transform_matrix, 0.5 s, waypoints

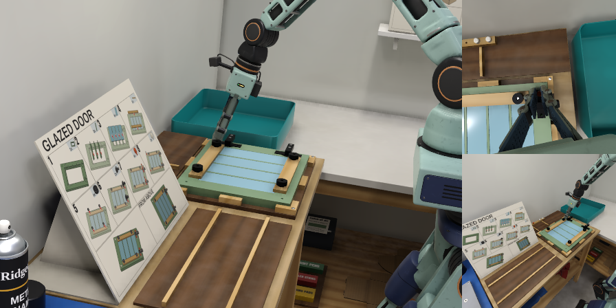R 581 -198 895, 28 5 -96, 18 -98 0, 11. Base. Camera 198 1592 1534, 18 -92 -35, -97 -22 9
matrix: 0.944 0.177 0.279 0.581 0.171 -0.984 0.047 -0.198 0.283 0.004 -0.959 0.895; gripper: 0.011
base: 0.000 0.000 0.000

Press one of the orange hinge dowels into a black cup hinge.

matrix: 0.945 0.177 0.276 0.581 0.168 -0.984 0.055 -0.197 0.282 -0.006 -0.960 0.894; gripper: 0.026
